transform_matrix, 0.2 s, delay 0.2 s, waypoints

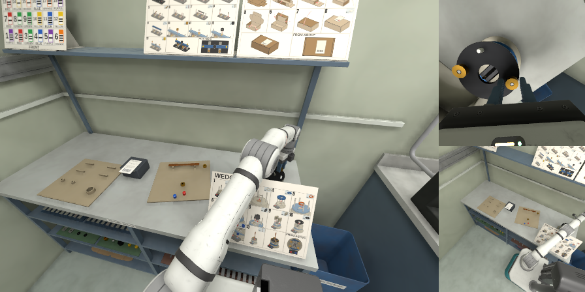R -232 -671 143, 0 0 -100, -60 -80 0, 31. Base. Head -77 36. Camera -57 65 780, 18 -79 -58, -98 -22 0
matrix: 0.802 -0.597 -0.005 -0.232 -0.597 -0.802 0.005 -0.671 -0.007 -0.001 -1.000 0.143; gripper: 0.031
base: 0.000 0.000 0.000
head: -1.350 0.625

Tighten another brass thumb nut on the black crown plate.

matrix: 0.974 0.228 -0.003 -0.232 0.228 -0.974 0.004 -0.670 -0.002 -0.005 -1.000 0.143; gripper: 0.030
